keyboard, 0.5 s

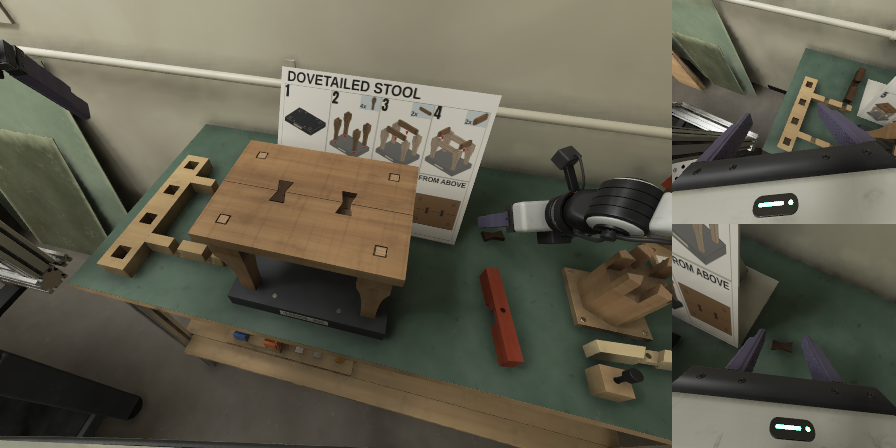R 346 497 397, -4 82 57, 100 0 6, 68. L -429 240 381, -15 82 55, 96 0 26, 122. Base. Head 2 52. Camera 552, 0 79 62, 100 0 0

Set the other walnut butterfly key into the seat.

R> f34 w1 q1
